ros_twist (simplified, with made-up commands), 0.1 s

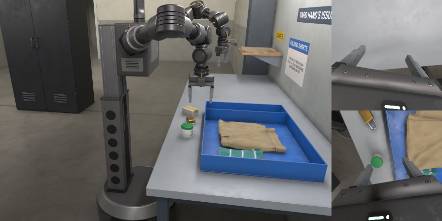R 406 -347 990, 1 4 -100, 100 1 1, 82. L 541 309 1053, 4 8 -100, -44 -89 -9, 110. Base. Camera 399 -1531 1359, -12 93 -34, 99 13 0

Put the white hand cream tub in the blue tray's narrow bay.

right_twist: {linear: {x: -0.111, y: -0.076, z: -0.097}, angular: {x: -0.07, y: 0.02, z: -0.12}}
right_gripper: {position: 0.082}
left_twist: {linear: {x: 0.000, y: 0.000, z: 0.000}, angular: {x: 0.00, y: 0.00, z: 0.00}}
left_gripper: {position: 0.110}
cmd_vel: {linear: {x: 0.000, y: 0.000}, angular: {z: 0.00}}
